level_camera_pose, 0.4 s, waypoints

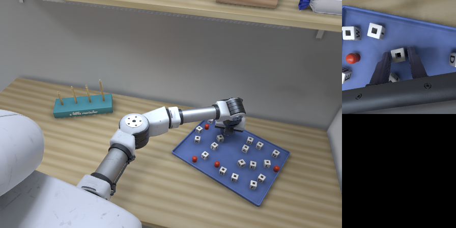R 253 843 805, 9 91 40, 97 1 -23, 32. Base. Camera 867, 1 68 73, 100 -2 0
R563711451509591540597501477032 B500500500

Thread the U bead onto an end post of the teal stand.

R563711451509591540597501477000
